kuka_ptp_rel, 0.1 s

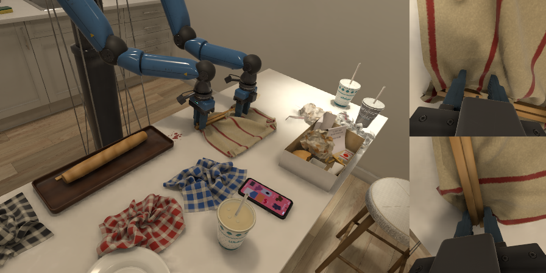R joints -36 27 65 0 -91 -48, 495 86 940, 0 0 -100, 99 -11 0, 22. L joints 9 20 73 0 -93 -9, 552 290 934, 0 1 -100, 0 -100 -1, 40. Torso joints 838. Base. Camera 1045 -562 1560, -49 61 -63, 73 68 9

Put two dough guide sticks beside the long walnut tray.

R: GRIP(0.0)
